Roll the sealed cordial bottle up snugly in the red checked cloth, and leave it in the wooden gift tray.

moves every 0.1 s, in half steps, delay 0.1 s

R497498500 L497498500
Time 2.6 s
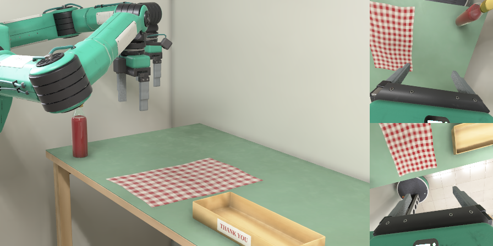C515 R465586618500600500551500414110e436553534 L469590722499600501448499586110e395546777

R497492500 L497494500
R497480500e501480501 L497480500e503484497
R496464501e501462501 L496464501e501466499
R496452501e501452501 L496452501e503456497
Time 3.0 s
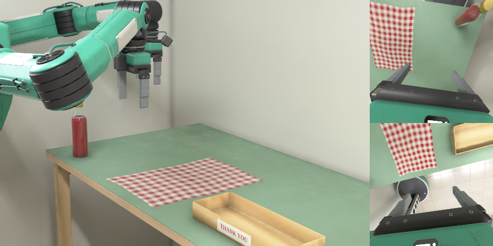C515 R465584618499600500551500414110e436552534 L469589722499600501448499586110e395544777

R496444501e503450503 L496444501e501454496
R497446500e503452503 L497446500e503456494
R497456500e501456501 L497456500e503462497
R496458501e501456501 L497458500e503460497
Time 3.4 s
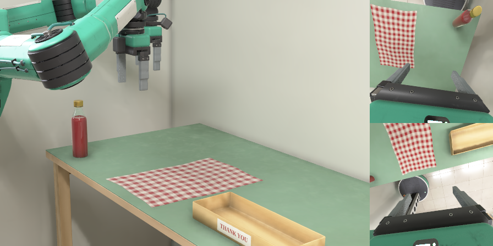C515 R465572618500600500551500414110e436542534 L469576722499600500448499586110e395534777

R496456501e501454501 L496456501e503458497
R496458501e501456501 L496458501e503460497
R496468501e500460500 L496470501e501466499
R497484500 L497486500
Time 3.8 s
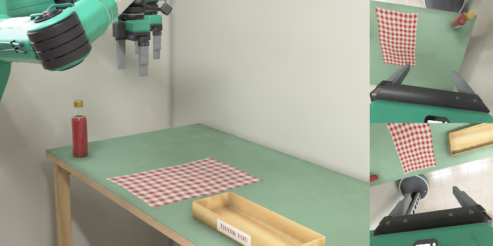C515 R465564618499600500551500414110e436533534 L469568722499600501448499586110e395525777

hold
L497498500
hold
hold
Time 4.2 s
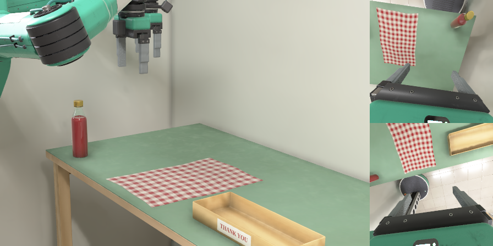C515 R465562618499600500551500414110e436530534 L469567721499600501448499586110e395523777

hold
B501496501
B502488503
B504479505
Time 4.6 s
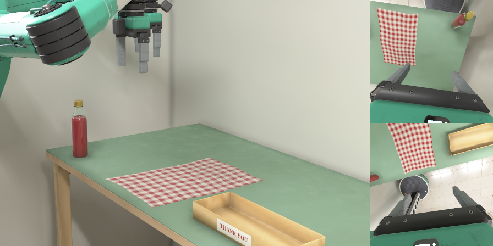C515 R465562618500600500552500414110e436530533 L469567721499600500448499586110e395523777

B506470506
B507462508
R500500497 B509455510
B510448511
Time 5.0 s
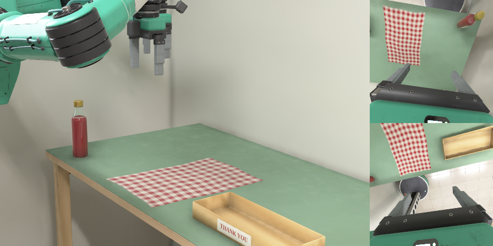C515 R476562610499600500553500415110e447530526 L478567713499600500446499584110e402523768

B511444512
B512440514
B513437514
B512437514
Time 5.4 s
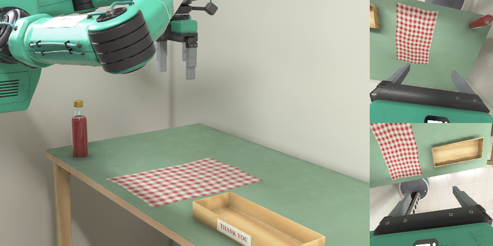C515 R495562597499600500557500418110e468530513 L493567700499600500443499582110e414523753

B512438513
B512439513
B511442513
B510448512
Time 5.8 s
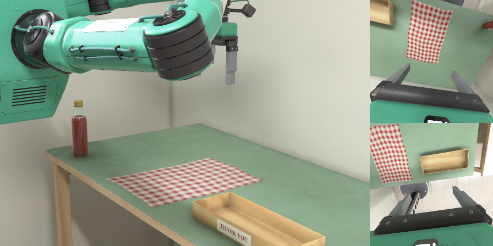C515 R516562583499600500560500420110e493530498 L509567686499600500440499580110e429523736

B509453510
B508460508
B506468507
B505477505
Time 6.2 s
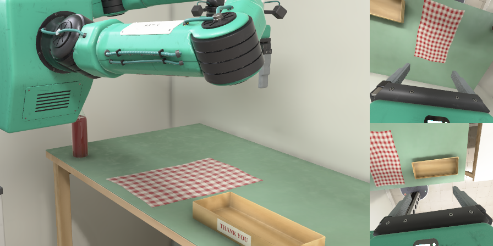C515 R531562574499600500562501422110e512530488 L522567677499600500438499578110e440523724

B503485504
hold
hold
hold
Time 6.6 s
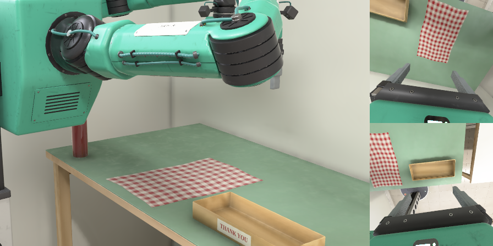C515 R535562572499600500563500422110e519530485 L525567675499600500437499578110e444523720

hold
hold
hold
hold
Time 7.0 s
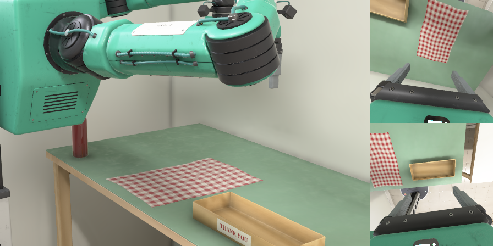C515 R535562572499600500563500422110e519530484 L525567675499600500437499578110e444523720

hold
R494498503500502500460 L493498501
R490510504500508500460 L482506504500504503500
R483526508500516500460 L467516510500512508500
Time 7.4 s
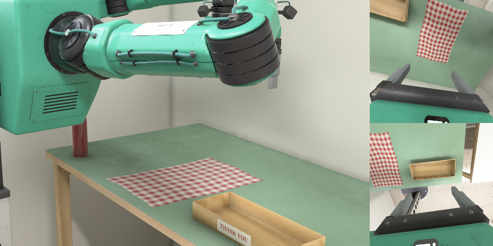C515 R535563573499600500562501421093e519530484 L524567675499600500437499578110e444523720

R475546517500532500460e507510504 L445530518500520517500
R463566525500546500460 L422540524500526523500
R456580530500554500477 L405550530501532527500e470502530
R453586533501558499500 L398554534501536530500e465486530
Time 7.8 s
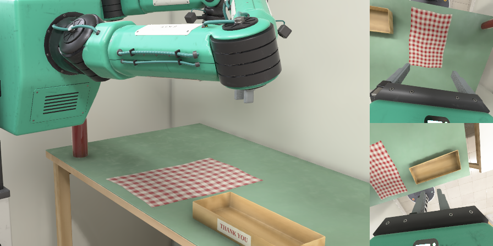C515 R530573576499600500543500410030e520532485 L514573678488599501449493585110e440527725

R451588533501560499500e524498527 L395554534501538530500e466480525
R451590533500562500500e533502535 L395554534500538531500e470480521
R452592531500562500500 L397554535501536533500e475486517
R453592533501562499500 L397554535501536533500e479486513
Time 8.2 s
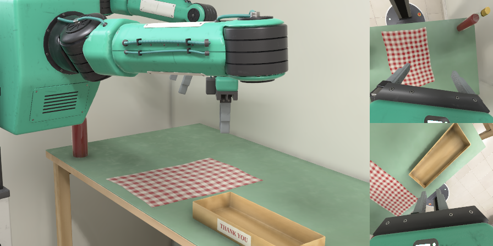C515 R519594584499600499494499400026e525531491 L490587687465593510480483597110e432523731

R452590534501562499500e547506564 L395554537501538533500e479486513
R452590534501562499500 L395554540500538531500e483496511
R451590533501562499500e548534576 L397554538500536531500e489492506
R453588533501560499500 L398552537501536530500e489494506
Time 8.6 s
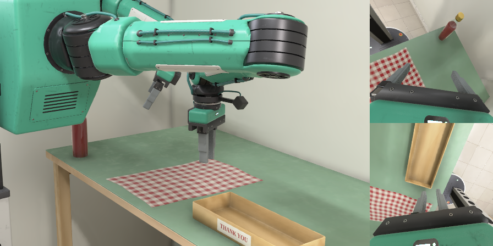C515 R509615591500600499450500414026e535531505 L468599695449583522512482598110e427520735

R456584530503556500500 L401552537501538530500
R460574528501550499500 L400552538501538533500
R469554520501538499500 L400552538501536533500
R479534513500524500500 L404552537501536530500e493530510
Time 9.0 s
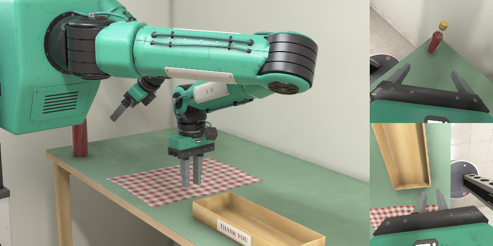C515 R501632597500600499420500440026e543541522 L446611703439570539542487590110e423523737

R489516506500512500500 L410550534501534527500e497528506
L421542528501530524500
L442530521501522518500
L463518514501514513500
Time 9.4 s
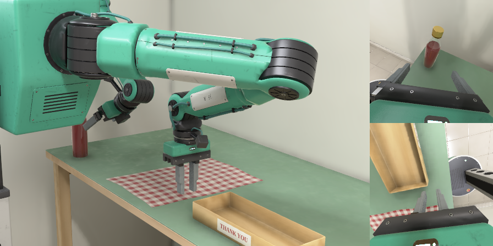C515 R499635598500600500416500446026e545545526 L428621710438557554564497577110e422529739

L482508507500508506500
hold
L497500500
hold
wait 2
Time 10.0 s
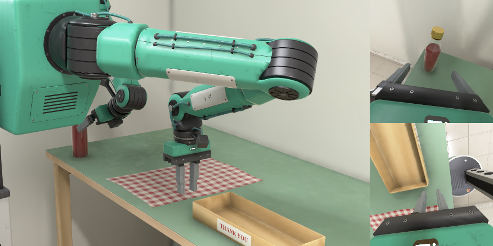C515 R499635598500600500416500446026e545545526 L425623712439555557568500573110e422531739

R497498500 L496498499
R496496499
hold
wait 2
L484506513
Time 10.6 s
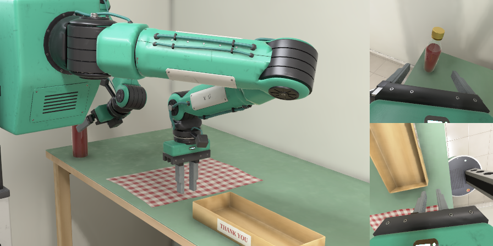C515 R499635598500600500416500446026e545545526 L425623711439555557568500573110e422531739

L470514524500500500475
L455524537
L448530544
L452532542
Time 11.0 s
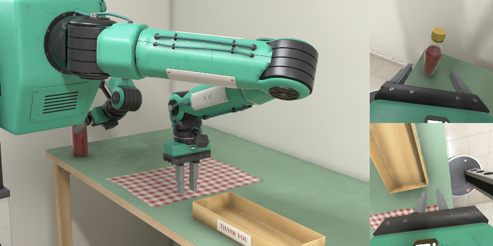C515 R499635598500600500416500446026e545545526 L421625715439555557568500573099e417532742

L460530534
L472522523
L482514513500500500460
L490506507500500500460
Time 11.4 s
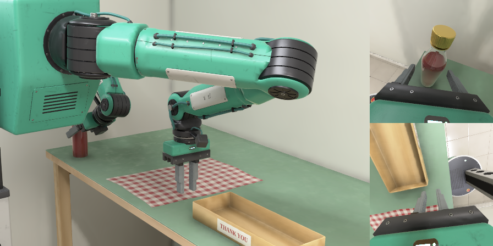C515 R499635598500600500416500446026e545545526 L412632724438555557568500574085e409535746

L493502504500500500460
L496502501500500500490e503496500
L496502501500500500490e504498499
L497502500500500500490e504500499
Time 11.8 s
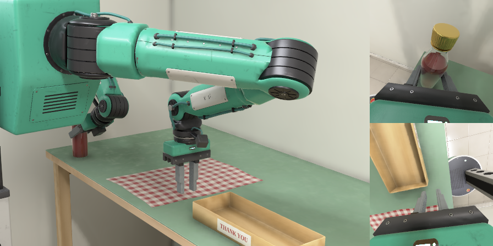C515 R499635598500600500416500446026e545545526 L410633725438555557568500574051e408535746

hold
hold
hold
L497494500
L501486499499500499500
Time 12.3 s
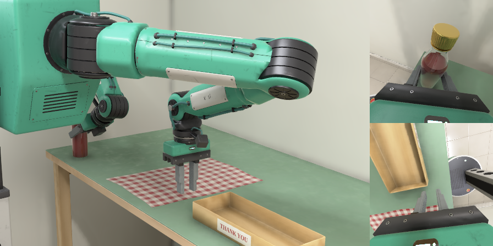C515 R499635598500600500416500446026e545545526 L410633725438555557568500574051e409535746

L516480487493500493500
L533480473486502489500
L555486456479504482500
L575496442472506475500e486514506
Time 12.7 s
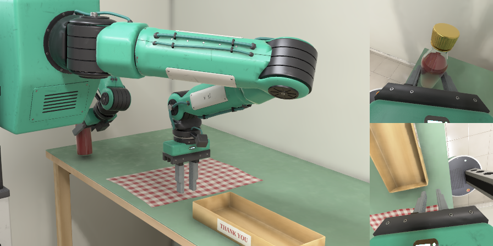C515 R499635598500600500416500446026e545545526 L415630721443563553569501573051e407532746

L589508431465506470500e483530508
L595516428462506467500e499524501
L599518424460508466500e507520499
L602516421459508465500e508520497
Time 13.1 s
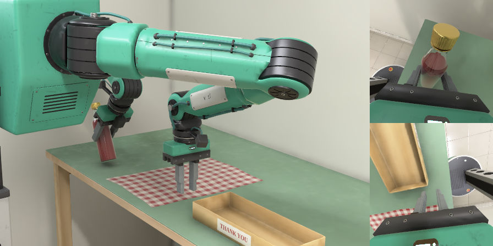C515 R499635598500600500416500446026e545545526 L435633707461585535572505569051e406535747

L602516421459508465500e508524500
Re500502503 L602514421459506465500e506532497
L602512421459506465500e504538499
L602510421458508463500e504544496
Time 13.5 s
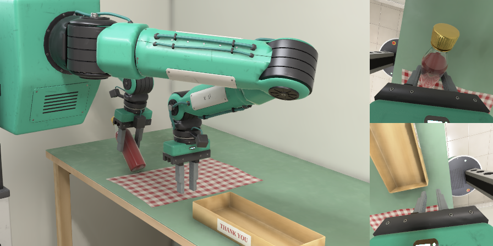C515 R499635598500600500416500446026e545545526 L457637690486599508577506563051e408541747

L602508421459508462500e507550493
L600508422460506463500e514552489
L598506422460506466500e514560486
L595506425460506466500e514562483
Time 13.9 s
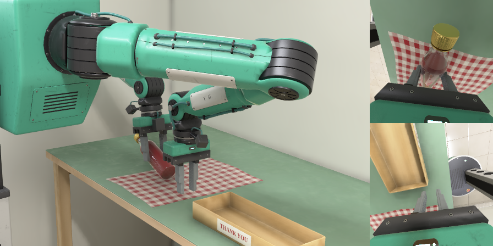C515 R499635598500600500416500446026e545545526 L479640673511597478582504558051e410551745

L579510438467504470500e513560482
L562514452473504476500e513552482
L540518469482502484500
L520520483490502490500
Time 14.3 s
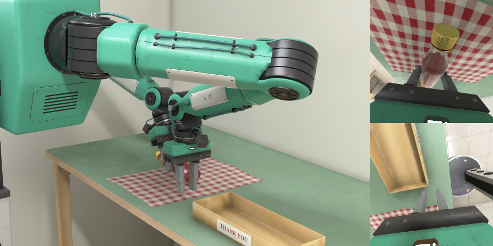C515 R499635598500600500416500446026e545545526 L495643660527586456584501554051e413563741

L506516492
L500510497
L497504500
hold
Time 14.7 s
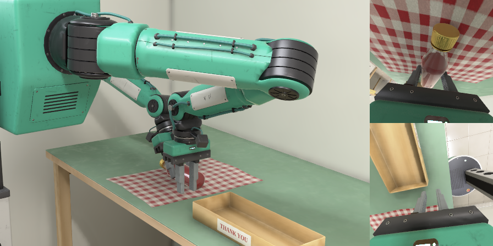C515 R499635598500600500416500446026e545545526 L497647659529584454585500553051e414568739

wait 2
L497498500
L497502500
L497506500
L497506500
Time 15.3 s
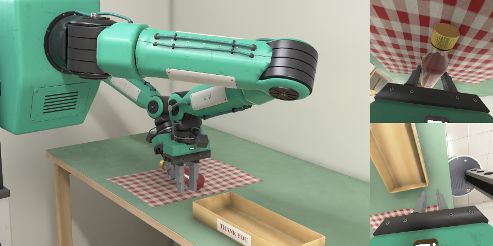C515 R499635598500600500416500446026e545545526 L497648659529584454585500553051e414568739

L497508500
L497496500
hold
hold
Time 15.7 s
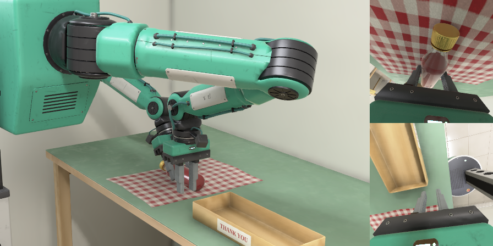C515 R499635598500600500416500446026e545545526 L497648659529584454585500553051e414569739

hold
hold
hold
L497496500500500500525
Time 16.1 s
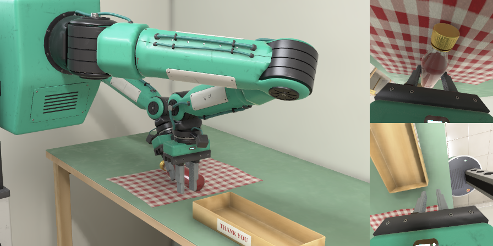C515 R499635598500600500416500446026e545545526 L497648659529584454585500553051e414569739

L497492500
L497490500
L497488500
L497484500
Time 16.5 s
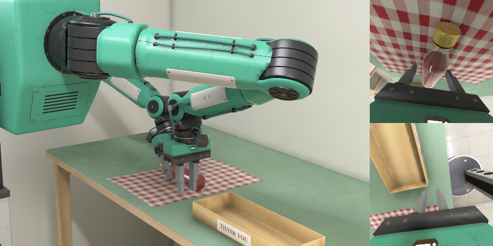C515 R499635598500600500416500446026e545545526 L497647659529584454585500553076e414568739

L496476501
L492462503
R496498501 L482450507
R492502506 L459454513507500504500
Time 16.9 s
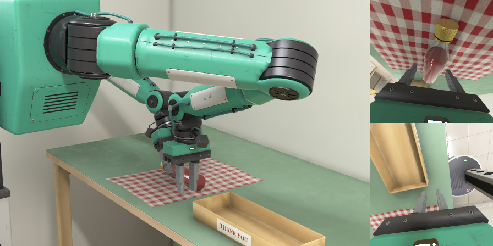C515 R499635598500600500416500446026e545545526 L496642659529584454584500553076e413565740

R483506511 L435468517513500507500e475454523
R473514521 L411484518520500511500e472460520
R465520530501500499500 L394498518527500516460e472468517
R455526537 L390510514528500517460e480476511
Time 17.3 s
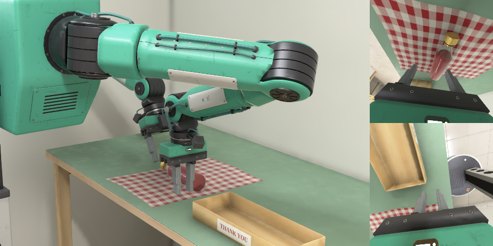C515 R496637600500600500416500446026e546547531 L484635662525589462584499554076e407557745

R448530541501500499500 L393518509528498517461e490484507
R446532542501500499500 L400526507528498517500
R449530542501500499500 L408532504527500518500
R453526538501500499500 L418536500525500517500
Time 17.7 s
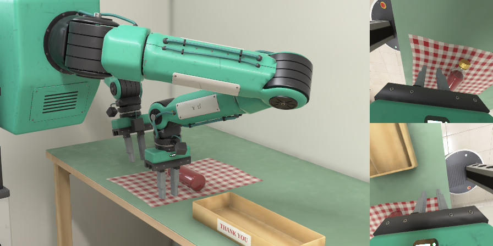C515 R486643609501600500416501446026e548556549 L462638665515597482584498554026e404554747

R459522533501500499500 L425536499524500516500
R470516524 L442528499520500511500
R480510514501500499500e494512531 L462516499513500507500
R490504504e497502517 L482508499507500504500
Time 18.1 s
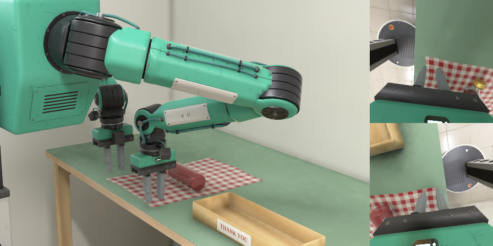C515 R478648616502600501416502446026e546564563 L447645666505600497584498554026e407558745

R496500501
hold
L499498499
R499500499 L499500499
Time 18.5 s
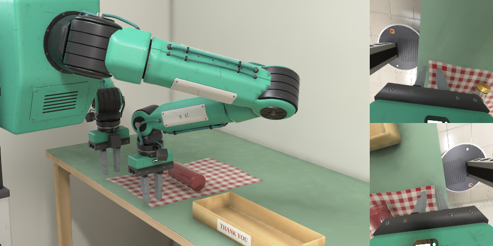C515 R476649618502600501416503446026e546564566 L444647666502600501584497554026e408559744

R499508496 L499510499
R499516493 L499520496
R497518494 L499524496
R499516496 L500522497
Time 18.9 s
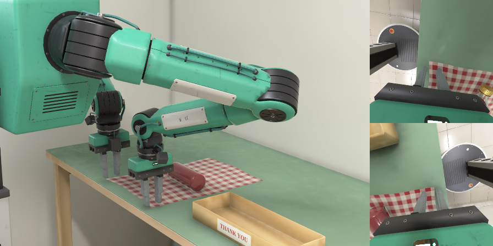C515 R476652617502600501416502446026e546566565 L444650665502600501584497554026e409560744

R499512499 L499516499
L499512499
R499508499
R499506499 L499506499
R499504499
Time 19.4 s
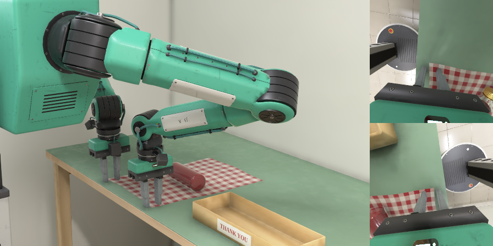C515 R476652617502600501416502446026e545566565 L444652665502600502584497554026e409563743

L499504499
R499502499
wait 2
R506502503 L506504503
R513502507500500500474 L513504507500500500474
R514502508 L514504508
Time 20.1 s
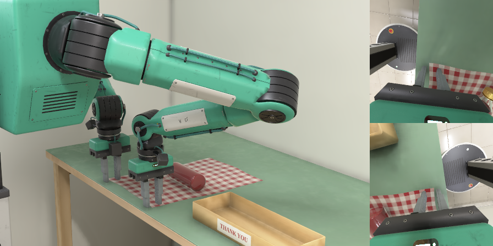C515 R477652617502600501416502446026e545566565 L445652665502600502584497554026e409563743

R510502504 L510504507
L503504503
hold
L499504501
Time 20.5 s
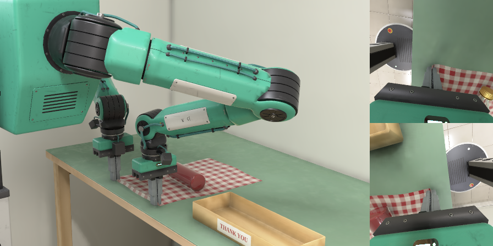C515 R479652618502600501416502446002e546565564 L447652666502600501584497554002e409562743

hold
L499504501500500500500
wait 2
R504490501 L504492504
R508476506 L508476508
R514454508 L514452511
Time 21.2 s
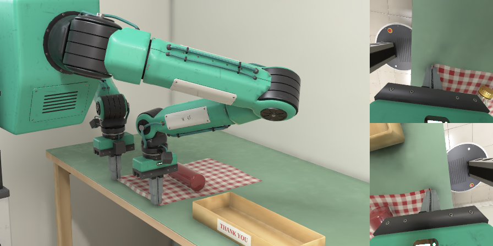C515 R479651619502600501416503446002e546565564 L448651667502600501584497554002e409561743

R518436510 L518434513
R523430514e514442492 L524426516
R528432517 L528428520
R534436523 L535434524e500446506
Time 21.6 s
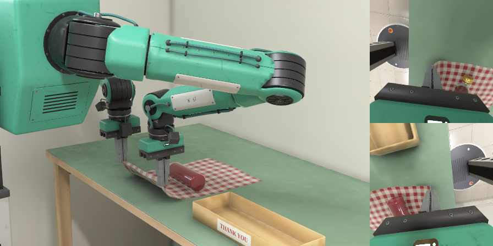C515 R484638622502600502416503446002e548556562 L453637670502600501584497554002e409553745

R541442527 L542442528e501448504
R550450530 L550450533
R552458533e503462489 L554456534
R557468537e500468497 L558466538
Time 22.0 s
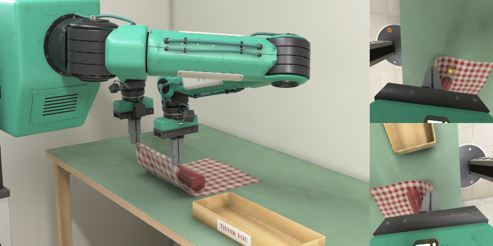C515 R494626628502600501416502446002e549546559 L463625677502600501584498554002e408542746

R558480538e500480500 L561478541
R559492540e500492503 L564492541
R562502540e500496506 L565502542
R561516538 L562516540
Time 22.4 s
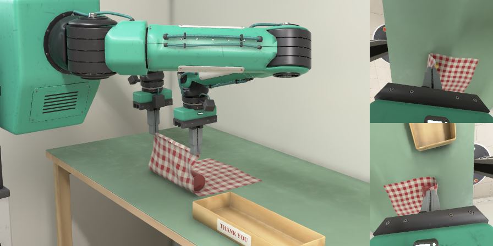C515 R507623636502600501416502446002e549541559 L477622685502600501584498554002e411538745

R555528535 L558528538
R547540533 L551542534
R541550527 L542554528
R531560520 L533564521
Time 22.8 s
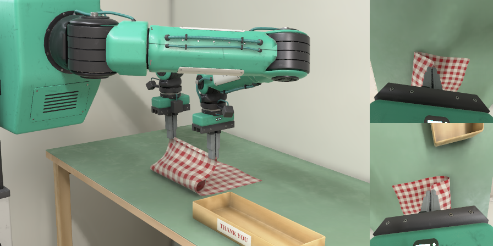C515 R519630644502600501416502446002e549543561 L489629694501600501584498554002e415542743

R520564514 L521568513
R504562504 L506566506
R493554496e496528513 L493558496e508532492
R480544489e496520507 L480546489e503522497
